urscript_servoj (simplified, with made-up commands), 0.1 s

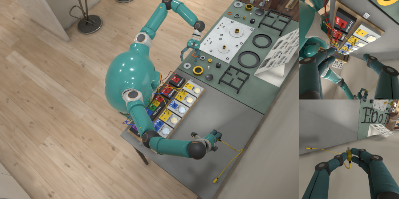R joints 107 89 -44 50 112 -107 -57, 519 -483 391, 41 48 -78, 36 69 62, 6, tips 0 -12 145, 12 12 147, -12 12 147. L joints 117 87 -93 113 -27 66 29, 374 137 199, -27 -67 -69, 96 -18 -20, 70, tips 0 44 145, 12 -43 146, -12 -43 147. Torso joints 445. Base. Camera 384 -852 1475, -17 46 -87, 98 11 -13
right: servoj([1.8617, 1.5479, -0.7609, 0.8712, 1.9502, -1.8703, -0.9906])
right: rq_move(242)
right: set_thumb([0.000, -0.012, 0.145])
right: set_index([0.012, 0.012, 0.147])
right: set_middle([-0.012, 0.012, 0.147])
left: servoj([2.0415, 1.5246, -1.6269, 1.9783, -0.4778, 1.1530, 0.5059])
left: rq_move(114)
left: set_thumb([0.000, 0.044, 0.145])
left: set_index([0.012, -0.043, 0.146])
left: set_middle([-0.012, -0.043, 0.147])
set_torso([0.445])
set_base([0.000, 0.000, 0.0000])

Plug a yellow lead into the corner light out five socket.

right: servoj([1.9724, 1.5184, -0.7167, 0.8439, 1.9646, -1.8775, -0.6401])
right: rq_move(255)
right: set_thumb([0.000, 0.005, 0.137])
right: set_index([0.012, -0.002, 0.141])
right: set_middle([-0.012, 0.000, 0.141])
left: servoj([2.0436, 1.5266, -1.6259, 1.9801, -0.4782, 1.1525, 0.5079])
left: rq_move(113)
